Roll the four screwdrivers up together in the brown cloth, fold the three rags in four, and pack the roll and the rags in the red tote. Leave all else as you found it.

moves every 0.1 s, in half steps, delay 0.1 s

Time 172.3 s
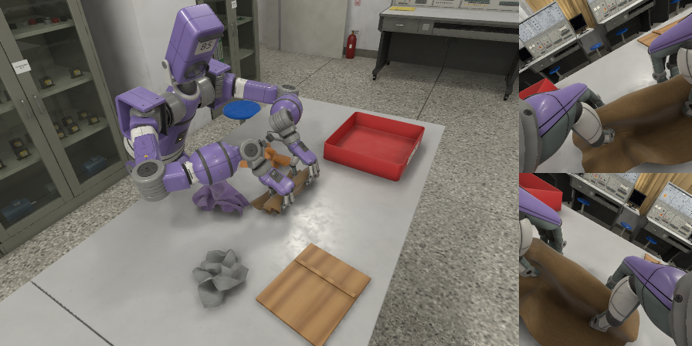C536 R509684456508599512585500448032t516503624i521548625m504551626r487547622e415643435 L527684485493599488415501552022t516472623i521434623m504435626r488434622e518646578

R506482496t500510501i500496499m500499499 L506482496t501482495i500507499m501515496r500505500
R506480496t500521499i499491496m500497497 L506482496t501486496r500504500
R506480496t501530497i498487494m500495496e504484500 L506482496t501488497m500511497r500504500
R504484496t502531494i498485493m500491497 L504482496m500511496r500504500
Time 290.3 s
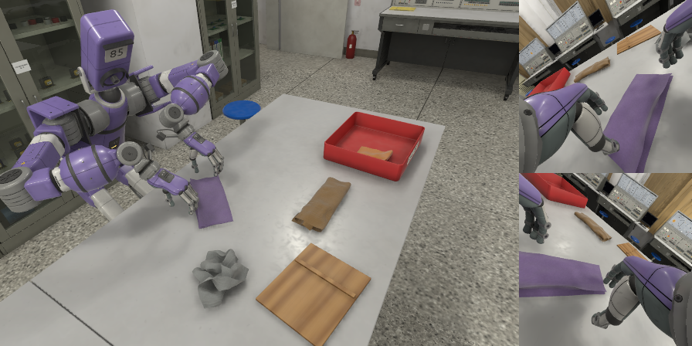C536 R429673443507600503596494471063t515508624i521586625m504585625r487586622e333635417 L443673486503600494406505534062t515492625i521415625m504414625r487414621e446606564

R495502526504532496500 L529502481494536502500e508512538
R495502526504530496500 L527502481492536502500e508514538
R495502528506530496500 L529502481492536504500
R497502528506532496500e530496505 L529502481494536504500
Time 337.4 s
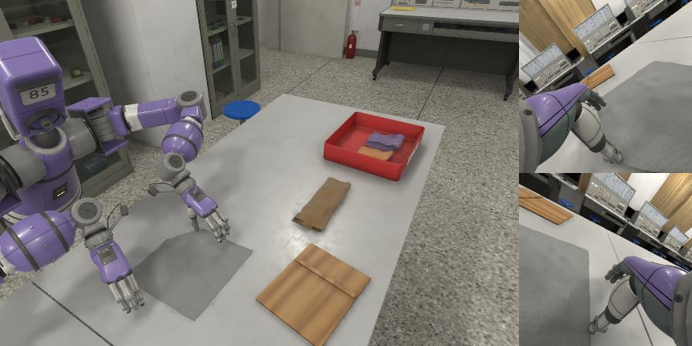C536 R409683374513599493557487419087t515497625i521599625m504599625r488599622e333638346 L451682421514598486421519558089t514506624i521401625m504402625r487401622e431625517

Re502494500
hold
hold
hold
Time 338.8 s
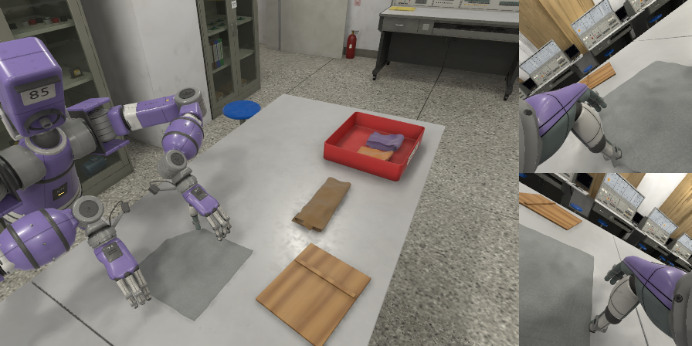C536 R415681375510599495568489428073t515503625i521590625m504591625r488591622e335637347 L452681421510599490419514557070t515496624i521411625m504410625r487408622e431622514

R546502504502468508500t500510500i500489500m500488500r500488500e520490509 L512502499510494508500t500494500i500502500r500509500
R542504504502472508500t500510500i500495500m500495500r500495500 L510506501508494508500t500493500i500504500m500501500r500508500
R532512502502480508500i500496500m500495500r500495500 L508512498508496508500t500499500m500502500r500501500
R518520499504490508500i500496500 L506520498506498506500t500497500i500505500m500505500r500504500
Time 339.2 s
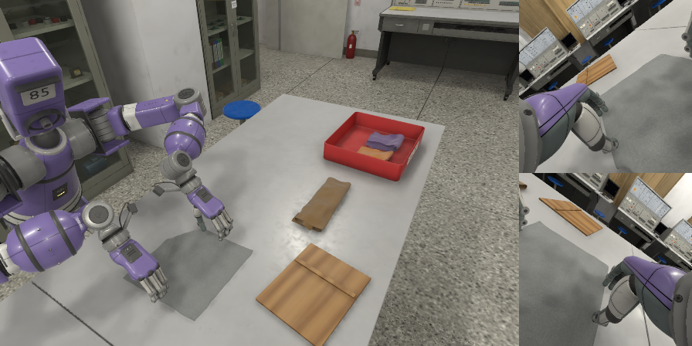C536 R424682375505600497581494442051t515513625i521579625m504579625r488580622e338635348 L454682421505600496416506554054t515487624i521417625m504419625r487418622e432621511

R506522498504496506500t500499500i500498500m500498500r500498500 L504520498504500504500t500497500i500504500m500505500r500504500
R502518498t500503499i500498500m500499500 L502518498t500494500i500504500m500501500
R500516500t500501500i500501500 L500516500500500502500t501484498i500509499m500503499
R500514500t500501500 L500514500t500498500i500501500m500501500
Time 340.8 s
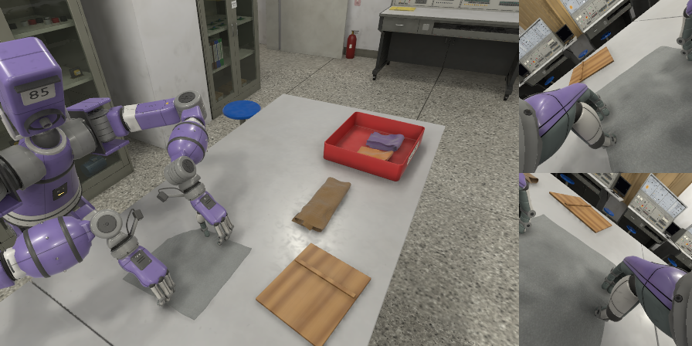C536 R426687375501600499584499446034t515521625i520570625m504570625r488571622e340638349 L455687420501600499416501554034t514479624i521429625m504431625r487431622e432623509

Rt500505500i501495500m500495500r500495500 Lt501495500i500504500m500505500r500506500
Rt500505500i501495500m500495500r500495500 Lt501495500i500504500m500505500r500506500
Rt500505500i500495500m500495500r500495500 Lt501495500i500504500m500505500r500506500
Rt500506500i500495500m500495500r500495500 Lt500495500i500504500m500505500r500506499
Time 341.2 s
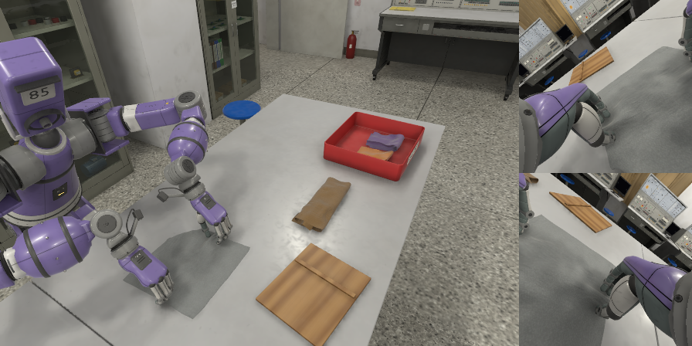C536 R426687375501600499584499446025t515524625i521565625m504564625r488565622e340638349 L455687420501600499416501554025t515475624i521433625m504437625r487438622e432623509

Rt500506500i500495500m500495500r500495500 Lt500495500i500504500m500505500r500506499
Rt501506500i500495500m500495500r500495500 Lt500494500i500504500m500505500r500506500
Rt501506500i500495500m500495500r500495500 Lt500494500i500504500m500505500r500505500
Rt501506500i500494500m500494500r500495500 Lt501494500i500504500m500505500r500505500
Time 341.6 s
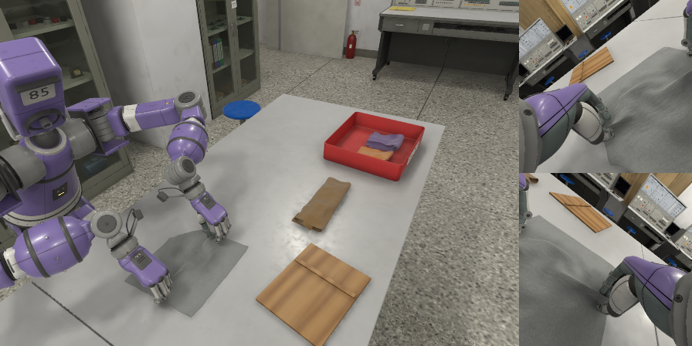C536 R426687375501600499584499446012t515531625i521558626m504557626r488558622e340638349 L455687420501600499416501554013t514469625i521439625m504443625r487446622e432623509

Rt500506500i500494500m500494500r500495500 Lt501494500i500504500m500505500r500505500
Rt500506500i500494500m500494500r500494500 Lt501494500i500504500m500505500r500505500
Rt500507499i500494499m500494499r500494500 Lt500493500i500504501m500505500r500504500
Rt500507499i500494498m500494499r500494500 Lt500492499i500504500m500506499
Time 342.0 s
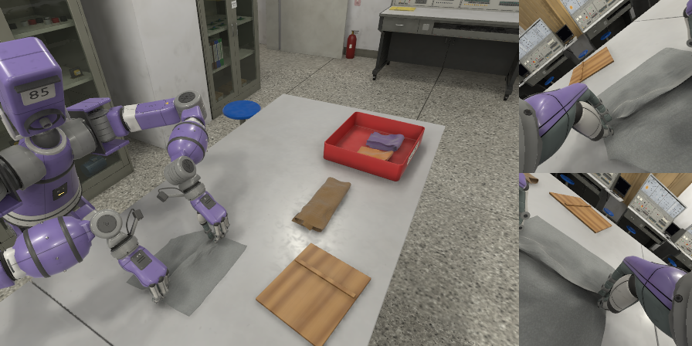C536 R426687375501600499584498446000t515536625i521552626m504550626r488551622e340638349 L455687420501600499416501554004t515465625i521444626m504449626r487452622e432623509

Lt500491499i500506500m500505500
R500508500t501512496i499492497m500498498 Lt500494499i500507499
Rt502522492i498487495m500495497 Lt500496499i500506499m501502499
Rt503529487i497482492m501492495 L502508502502500500500t501490497m501503498
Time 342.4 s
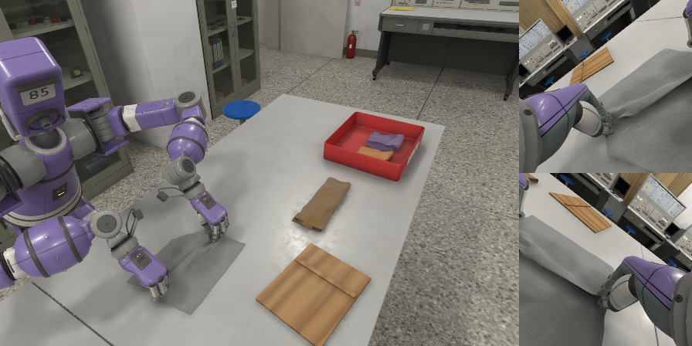C536 R426687375501600499584498446000t515537625i522551626m504549625r488547622e340638349 L455686420501600499416502554000t514464626i521448626m503451626r487453622e432623509

Rm501492496 Lt502480493i499508496m501506497
Lt503471489i498513494m501509496
Lt503468486i498515493m501510495
hold
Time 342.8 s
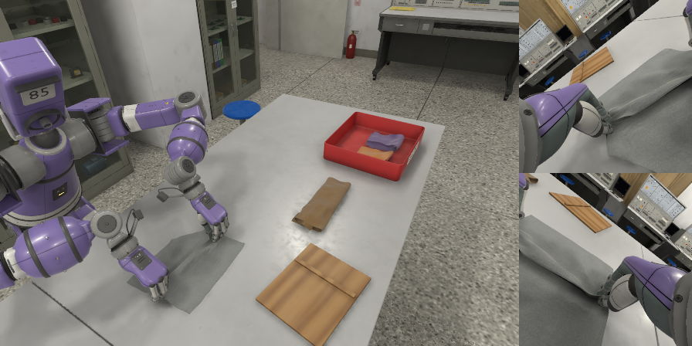C536 R426687375501600499584498446000t515538625i523551626m504548625r488547622e340638349 L455687420501600499416501554000t515462625i521448626m504451626r487453622e432623509

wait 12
R500506500
hold
R500504500 L502506502
L502504502
hold
hold
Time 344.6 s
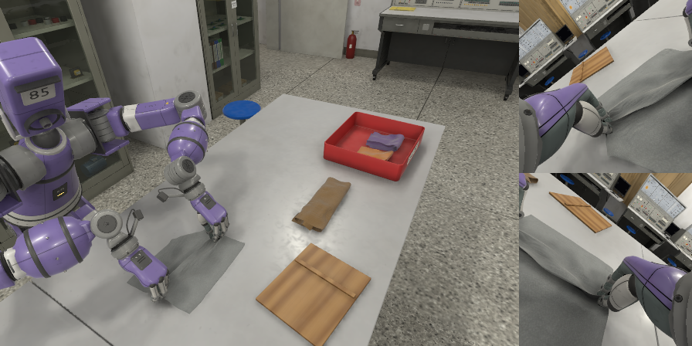C536 R426687375501600499584498446000t516539625i523550626m504548625r488547622e340638349 L455687420501600500416501554000t514462625i519448626m503452626r487453622e432623509

R500496500 L502496500
R500488500 L502490500
R502482498 L502484500
R504482498 L502480500
R508478496500498500500 L504478498500498500500
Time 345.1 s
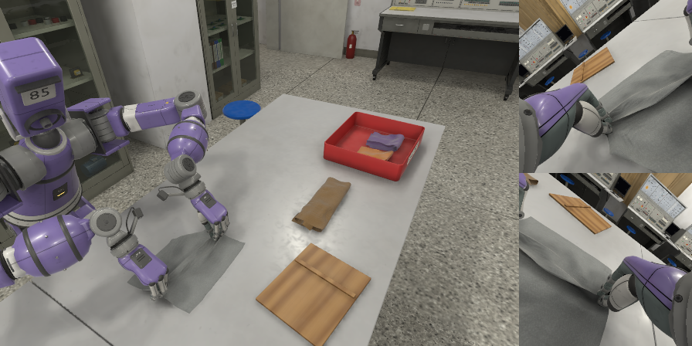C536 R426685375501600499584499446000t516539625i523550626m504548625r488547622e340637349 L455685421501600500416501554000t514462625i519448626m503452626r487453622e432622509

R510476495 L506476498500496500500
R514474493500496500500 L508474498500496500500
R516474493500494500500e508482504 L508474498500494500500e496482496
R518472493500494500500e508480504 L508472496500494500500e496480494
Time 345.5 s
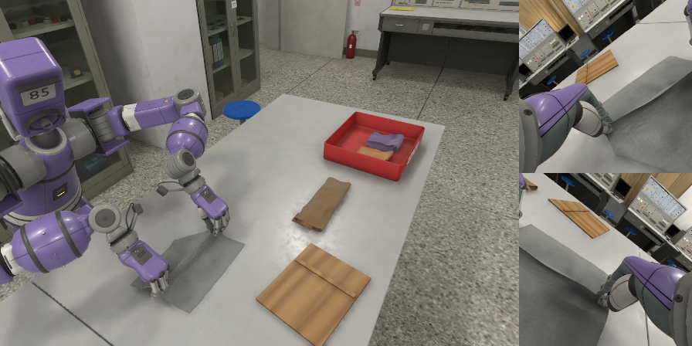C536 R428680374501600499585499448000t516539625i523550626m504548625r488547622e341635349 L457680420501600500415501552000t514462625i519448626m503452626r487453622e432621509

R518474493500494500500 L508474498500494500500
R516478495 L508476498500494500500
R514478495500496500500 L508480498t504470487
R508486496 L504488498500498500500
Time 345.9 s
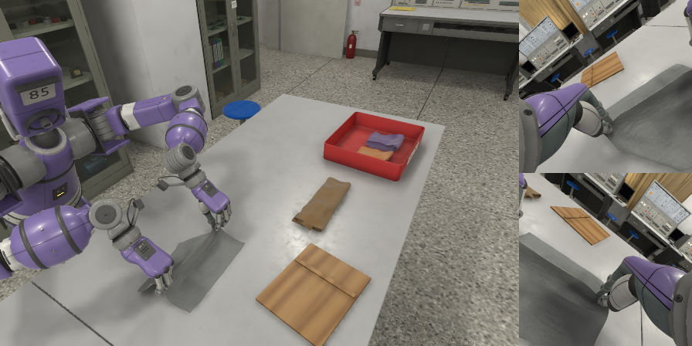C536 R432674373501600499587499451000t516539625i523550626m504548625r488547622e343631350 L458674420501600499412501548000t514462625i519448626m503452626r487453622e431617507

hold
hold
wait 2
R506492498500496500500 L500492500500498500500
R512482495500494500500 L502482500500494500500
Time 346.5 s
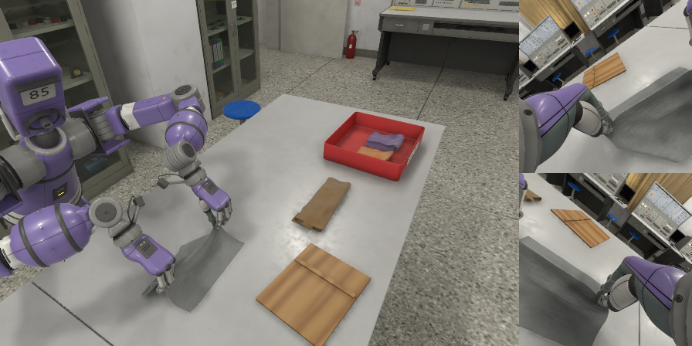C536 R433673372501600499588499452000t516539625i523550626m504548625r488547622e343631350 L459673420501600499412501547000t514461625i519448626m503452626r487453622e431617507

R518474493500492500500 L504474500500490500500
R522470491500490500500 L506470500500490500500
R524466491500488498500 L506466500500490500500
R524466493500488498500 L504468500500488500500
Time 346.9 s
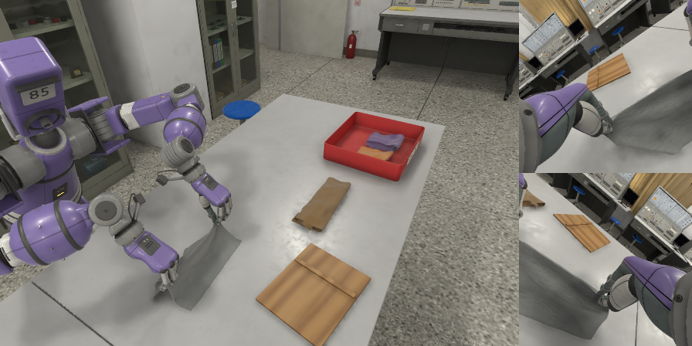C536 R437667371501600499591499458000t516539625i523550626m504548625r488547622e345628352 L460667420501600499409501542000t514461625i519448626m503452626r487453622e431614506

R524468493500488500500 L502468498500486500500e495478488
R526468493500486500500 L502468500500486500500e493474488
R528474495500482500500 L498474502500484500500e495480488
R532478498500480500500 L494480504502478500500
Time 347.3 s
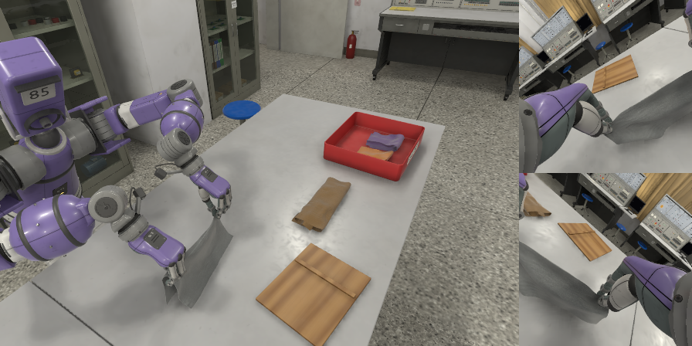C536 R442661369501600500595499467000t516539625i523550626m504548625r488547622e349626354 L460661420501600499406501533000t514461625i519448626m503452626r487453622e430610504

R534484500500476498500 L490482501500476500500
R532490500500476500500 L488488503500476500500
R532490502500476500500 L486490505500476500500
R530490503500476498500 L486492503502476500500
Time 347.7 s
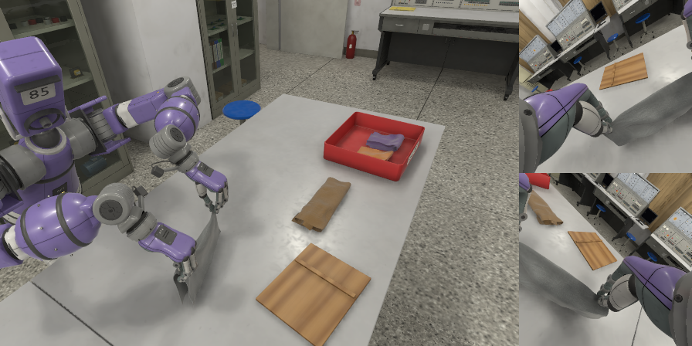C536 R448658369501600500598499482000t515539625i523550626m504548625r488547622e353626357 L458658420501600499402501518000t514461625i519448626m503452626r487453622e429608501

R530492502500476498500 L488490503502476500500
R530490502500476500500 L488490503500476500500
R532490502498476500500 L486490505500476500500
R532490502498476500500 L486490505500476500500
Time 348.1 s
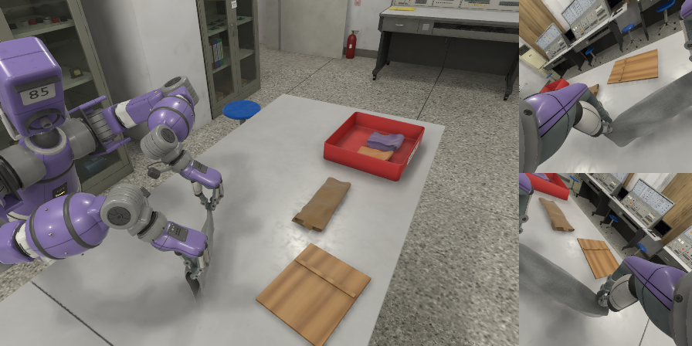C536 R455656370501600501600499501000t515539624i523550626m504548625r488547622e360626363 L455656421501600500400501499000t514461625i519448626m503452626r487453622e428606497

R532490502500476500500 L486490503500476500500e491482482
R530490502500478498500 L488492503500476500500e491482484
R528492501498480498500 L490492503502480500500e495492486
R520494501498484500500 L492494504502484500500e497496486
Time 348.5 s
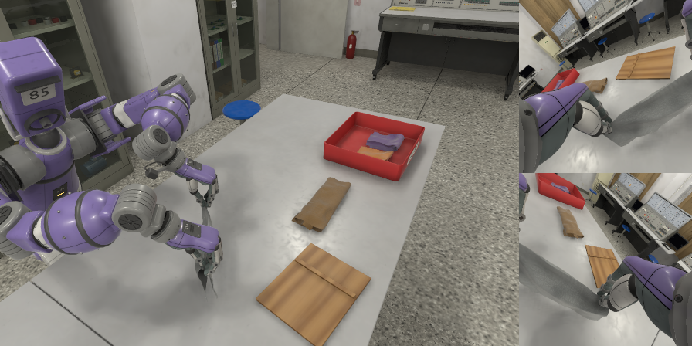C536 R461654370501600500599499516000t515539624i523550626m504548625r488547622e366624370 L453654422501600500401501484000t514461625i519447626m503452626r487453622e427603494

R512498503500490500500 L494496502500490500500
R504498500
hold
hold
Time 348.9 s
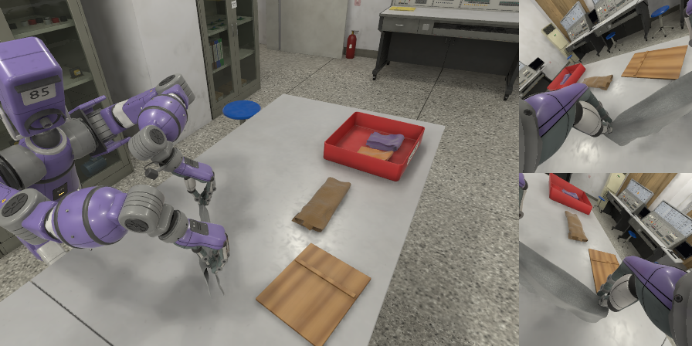C536 R464653370501600500597498523000t515539624i523550626m504548625r488547622e370622377 L452653422501600500403501476000t514461625i519447626m503452626r487453622e426602492

hold
hold
hold
hold
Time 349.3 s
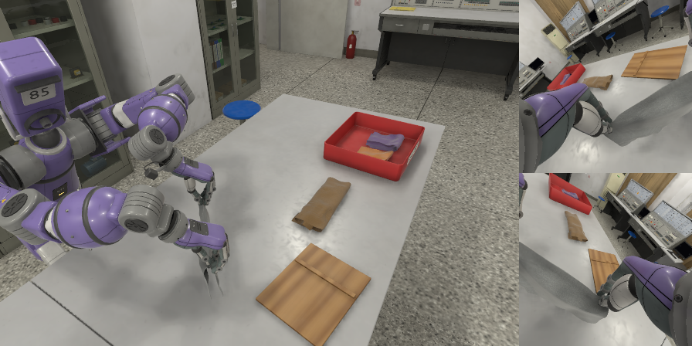C536 R464653370502600500597498523000t515539624i523550626m504548625r488547622e370622377 L451653422501600500403501477000t514461625i519447626m503452626r487453622e426602492

hold
hold
hold
hold
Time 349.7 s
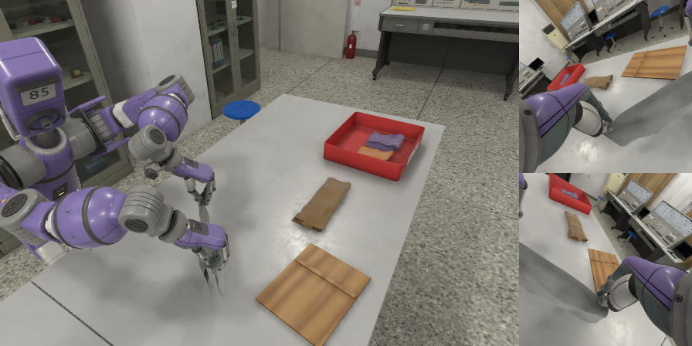C536 R464653370502600500597498523000t515539624i523550626m504548625r488547622e370622377 L452653422501600500403501477000t514461625i519447626m503452626r487453622e426602492

hold
R472500493 L472500493
R443500485 L443500487
R425500478e426516410 L427500480
